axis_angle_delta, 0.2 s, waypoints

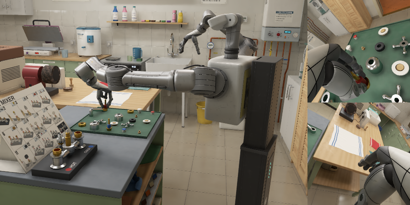R 446 -402 1237, 0 0 -100, 100 0 0, 104, tips 9 -10 133, 25 112 135, 7 113 135, -11 113 131. L 730 103 959, 0 0 -100, 49 87 0, 9, tips 17 -39 134, 25 -65 135, 6 -64 134, -11 -47 60. Base. Camera -352 1361 1464, 49 -82 -28, -86 -52 2

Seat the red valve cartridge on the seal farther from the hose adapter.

right position: 0.0 0.0 0.0; rotation: -0.72 -0.70 0.02 0.1
left position: 0.2 3.8 2.9; rotation: 0.02 0.01 1.00 4.9; gripper: 0.0; thumb: 0.0 -1.5 -0.5; index: -0.2 0.8 -0.3; middle: 0.0 0.5 -0.2; ring: 0.0 0.1 0.0
base: 0.0 0.0 0.0
